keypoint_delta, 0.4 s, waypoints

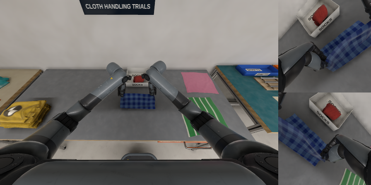R 94 553 421, 4 85 -52, -6 53 85, 0, tips 15 44 123, 24 48 124, 6 51 126, -13 48 121. L -123 557 413, -3 86 -52, -5 -52 -85, 0, tips 16 -42 123, 24 -51 125, 6 -47 124, -13 -47 121. Base. Head 0 52. Camera 1461, 0 79 62, 100 0 0

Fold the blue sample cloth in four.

R499524529499489487500491486t508534481i498479488m500486492r500500500 L497522529504490486502492484t506466481i498525488m500510494r499500500 B500500500 E500500
